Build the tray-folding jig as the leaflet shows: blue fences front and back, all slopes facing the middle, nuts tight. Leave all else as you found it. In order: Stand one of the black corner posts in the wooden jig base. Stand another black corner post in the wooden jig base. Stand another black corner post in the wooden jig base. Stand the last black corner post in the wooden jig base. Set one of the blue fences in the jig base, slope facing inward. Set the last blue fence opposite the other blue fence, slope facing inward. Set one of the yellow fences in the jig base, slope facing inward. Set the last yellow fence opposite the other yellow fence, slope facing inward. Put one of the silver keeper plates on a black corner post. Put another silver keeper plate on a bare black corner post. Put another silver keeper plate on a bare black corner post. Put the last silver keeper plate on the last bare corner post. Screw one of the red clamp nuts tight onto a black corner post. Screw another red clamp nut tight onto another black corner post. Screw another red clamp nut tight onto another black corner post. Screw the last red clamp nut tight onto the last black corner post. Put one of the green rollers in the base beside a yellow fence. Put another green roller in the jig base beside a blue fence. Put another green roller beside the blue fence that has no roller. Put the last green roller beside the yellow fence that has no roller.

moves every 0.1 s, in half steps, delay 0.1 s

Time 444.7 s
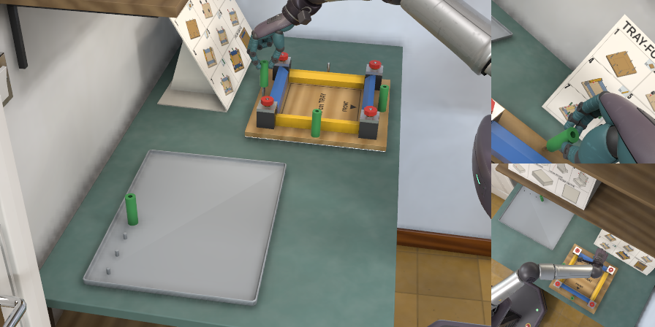C535 R513709660495600499401495509013t515534623i523562625m506561625r490543556l478542551e576626587

R501540498
R501536498t501516494m500492496
R503528499
R503518499
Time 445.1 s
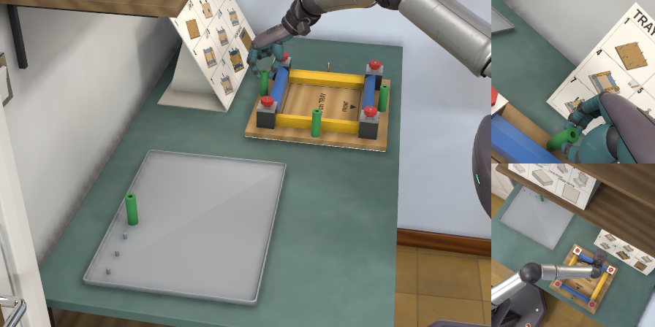C535 R513715660495600499401495509013t515534623i523562625m506560625r490543556l478542551e576629588

hold
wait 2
Rt501509498i499494498m500497499
Rt500500501i500499500m500499500
Rt500498500i500502500m500502500
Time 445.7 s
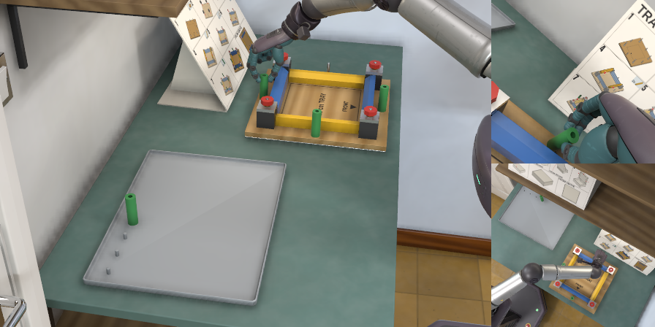C535 R513718660494600499401495509013t515533623i523562625m506560624r490543556l478542551e575630589

R503500497t500496500i500504500m500504500
Rt500493499i500508500m500510500r500499502l500499501
Rt500492500i500509500m500510500r500497503l501497503
R501496498t500495500i500505500m500506500r500498506l500498505
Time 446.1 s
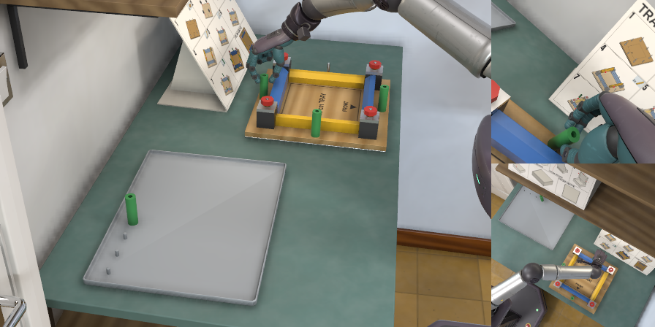C535 R513719660495600499401495509022t515528624i523566625m506565625r490542556l478541551e575630589

Rr500499504
Rt500499501m500500501r500500503l500500503
Rr500500502
R503482499r500500502l501500502
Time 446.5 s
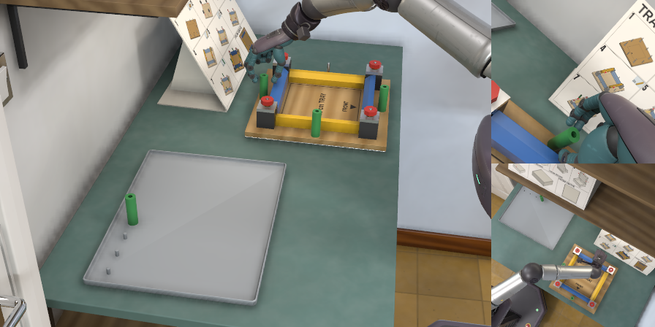C535 R513719660495600499401495509033t515523624i523571625m506571625r490540562l478539556e575630589

R501456498r500500502e498484487
R490438480r500500502l501500502
R472438446r500500502l500500502
R452452412501502498500r500500502
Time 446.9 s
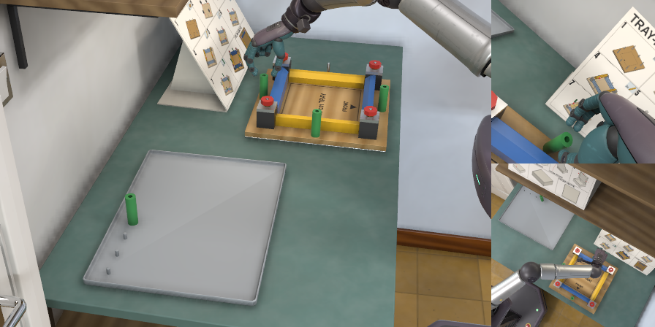C535 R512712659495600499401495509033t515523625i523571625m506571626r490540565l479539558e575627587

R439472390
R434488380501502498500e468460415
R433496377501502498500e468470415
R433498377e471476414
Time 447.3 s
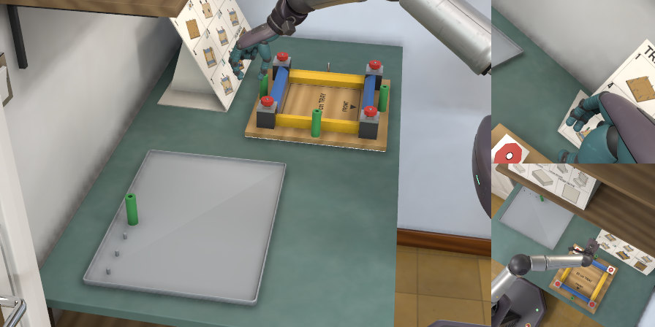C535 R502708641495600500401496510033t515523625i523571625m506571626r490540566l478539560e571619575

R431496376501502498500
R431498376501502498500
R431498376501504498500
R433500377
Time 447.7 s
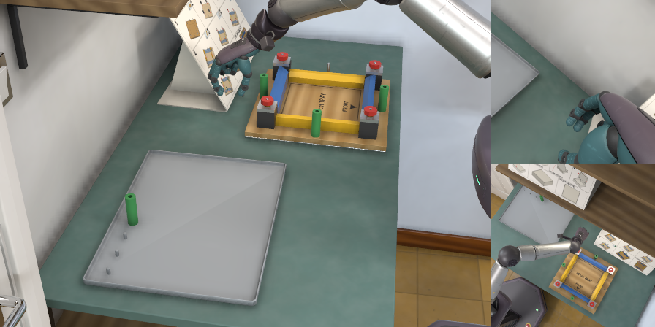C535 R490707621497600500401497512033t515523625i523571625m506571626r490540566l478539560e567615561

R433500377e478502418
R433498377498502499500e478508418
R433498377e478514416
R432498379501504498500
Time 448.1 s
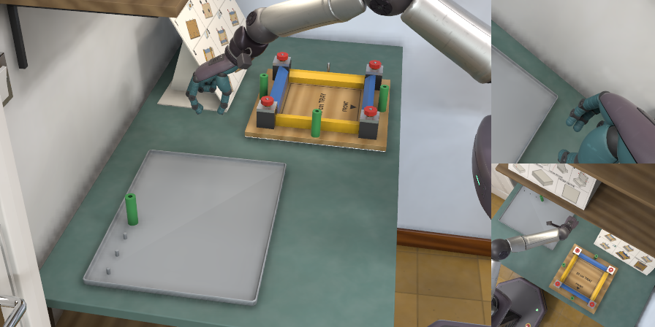C535 R478708600497600500401497513033t515523625i523571625m506571626r490540566l478539560e564614547

R432498379
R432498379
R432498379500502500500
R433500377e483546422
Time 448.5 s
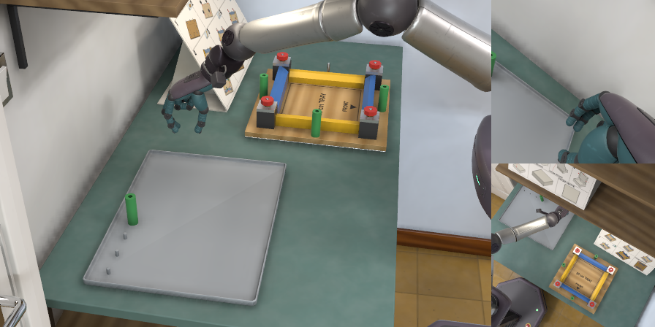C535 R467707579498600500401498515033t515523625i523571625m506571626r490540566l478539560e560617533

R433498377500502500500
R433498377499502497500
R432498379499504497500
R433502382
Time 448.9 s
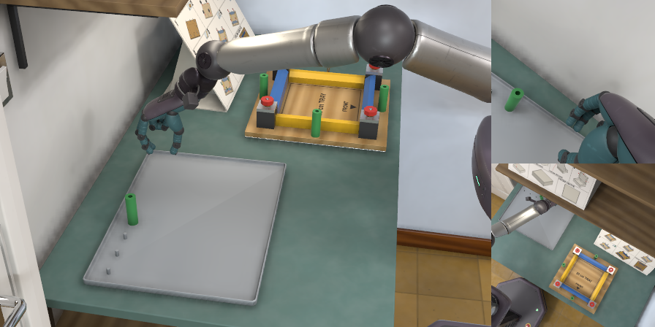C535 R455707558499600500401499516033t515523625i523571625m506571626r490540566l478539560e558625521

R433508382500504500500
R444522398
R460540425
R478542459
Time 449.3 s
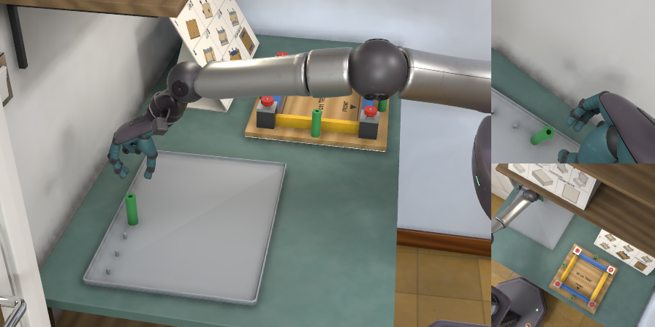C535 R444710539500600500402500518033t515523625i523571625m506571626r490540566l478539560e555637513

R491528482
hold
R502502501500500500500
hold
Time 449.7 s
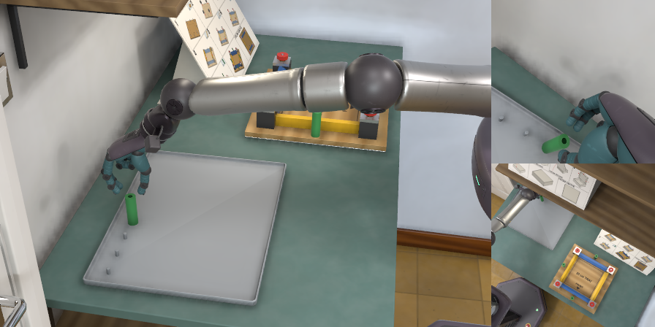C535 R442715535500600500402500518033t515523625i523571625m506571626r490540566l478539560e554643513

hold
R502500505
R502506507
R502518507
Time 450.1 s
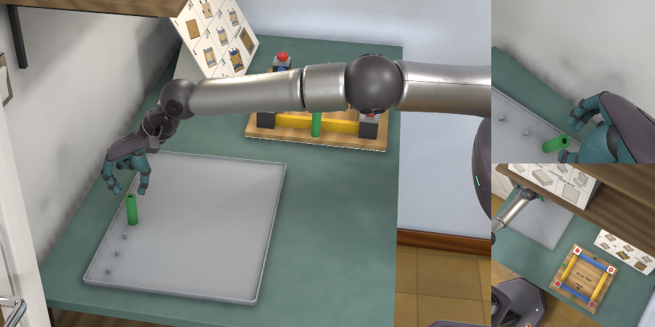C535 R441715535500600500402500518033t515523625i523571625m506571626r490540566l478539560e553644513

R501530504e495528502
R501534503
R504532501
R504520501
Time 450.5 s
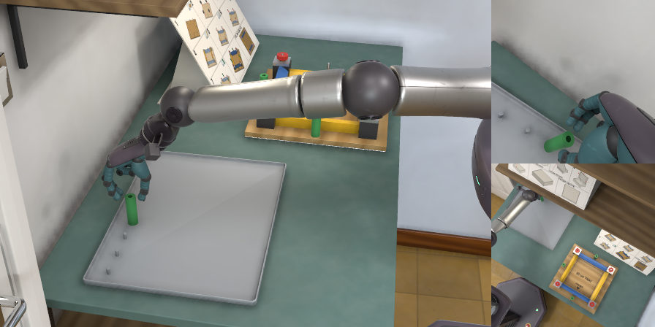C535 R441720536500600500402500518033t515523625i523571625m506571626r490540566l478539560e553647513

hold
hold
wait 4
R503498503
hold
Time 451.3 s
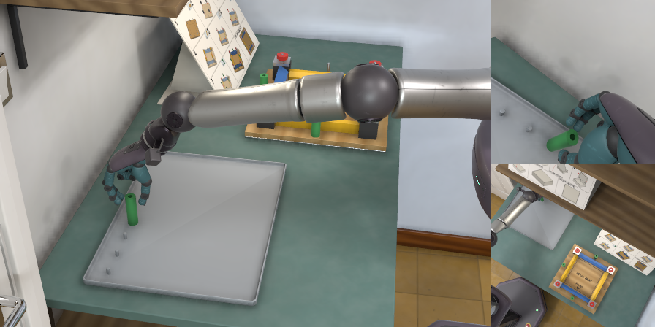C535 R441722536500600500402500518033t515523625i523571625m506571626r490540566l478539560e553648513

hold
Rt500512500i500489501m500488500
hold
Rt500506500i500489500m500494500
Rt500501499i500497499m500499499
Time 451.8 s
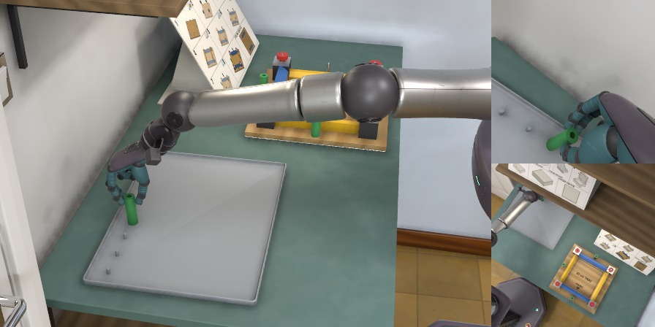C535 R441722536500600500402500518016t515531625i523563626m506561626r490540566l478539560e553648514

Rt501509497i500496498m500497498r500500499l501500499
Rt502517495i499494498m499493497r500500497l501500497
R504482501t502512496i499495498m500495498
R504456501t502513496i499493498m500494498r500500497
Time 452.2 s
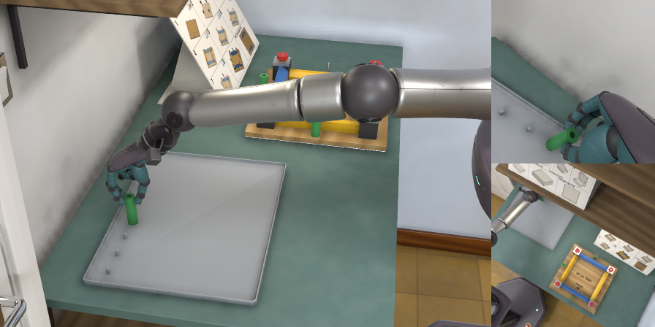C535 R441722536500600500402500518013t515533624i524562626m506560625r490540564l479539558e553648514

R505420504t501513496i499491497r500500497l501500497
R509388510t501514496m499493497
R521376526500502500500i498491497r500500497
R540384550t501515495i498491497r500500497l500500498e524420498
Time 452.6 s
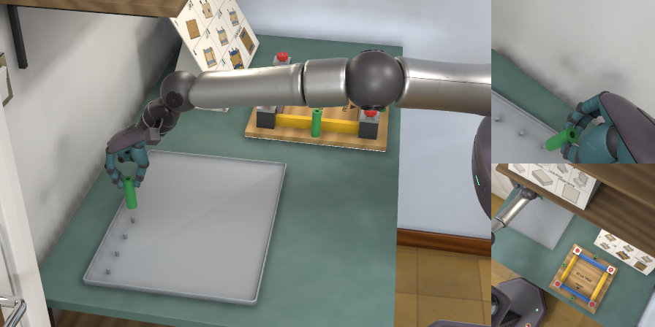C535 R442709537500600500402500518013t515533624i524562625m506560625r490540561l479539555e554642513

R559414575500504500500i498490497l500500498
R575448596500504500500t502516495r500501497
R583476607500504500500l500501498
R590492614500504500500
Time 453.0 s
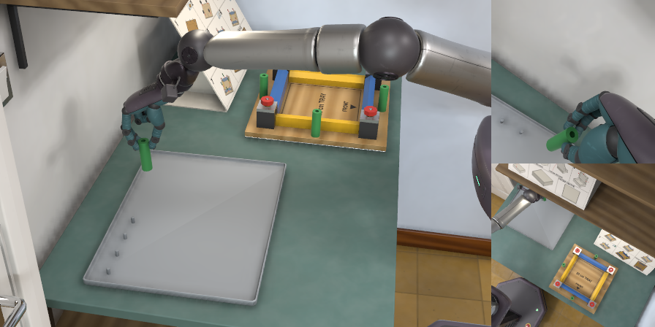C535 R450696547500600500402500520012t515533624i524562626m506559624r490540558l479539553e559627513

R589498616500504500500t502516494i498489496m500493497r499501499e524440536
R591500616500506500500t502517494l500501499
R590500614r499502499
R589498616500506500500
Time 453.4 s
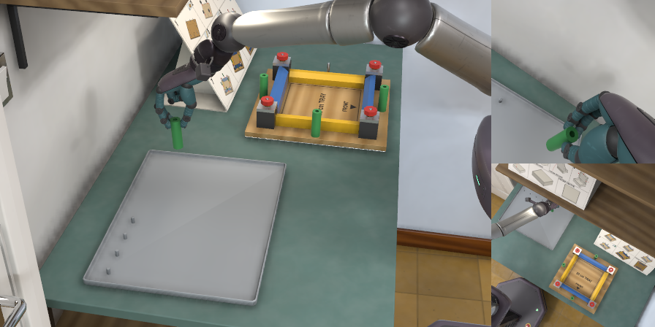C535 R466695569499600500403499523011t515534624i524562625m506558624r490541557l478541551e563615519

R589498616e520460560
R591498616501504498500
R592500614499504497500
R590498614499506497500
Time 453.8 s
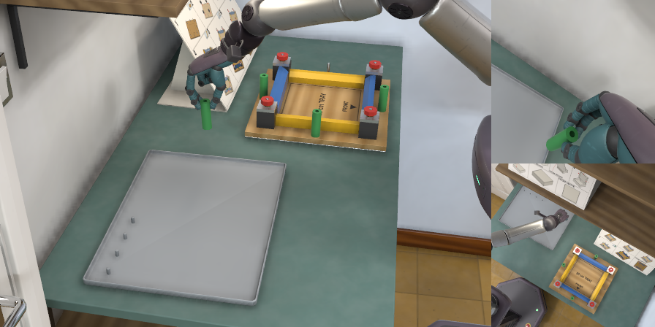C535 R481695589500600500403500525011t515534624i524562625m506558624r490542556l478541551e567607529

R589498616e519480566
R589500616500504500500i497488496l500501500e518484565
R589498616500504500500e519488568
R590498614500506500500e519492568
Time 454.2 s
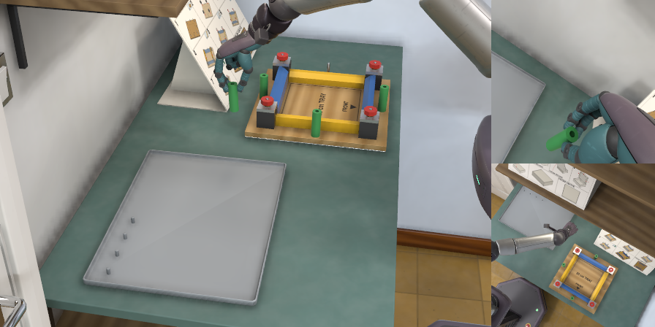C535 R495695608500600500404500528011t515534624i524562625m506558624r490542556l478542551e571603540

R590498614e518498570
R590498614500506500500e516502569
R590498614e516506571
R590498614500504500500e515510573
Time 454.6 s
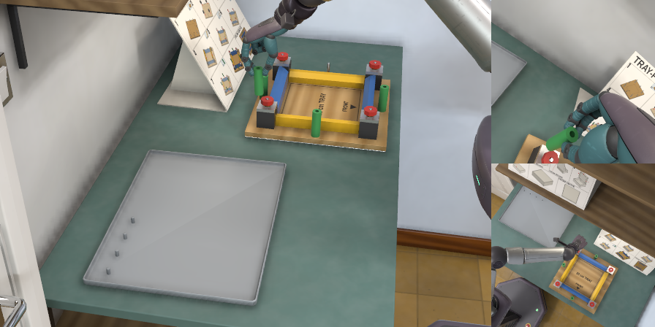C535 R508695625500600500405501531011t515534624i523562625m505558624r490543556l478542551e574602552

R589500616502504501500e517514574
R589500616502506501500e518520576
R590500614e520524577
R588498613500506500500e523528580
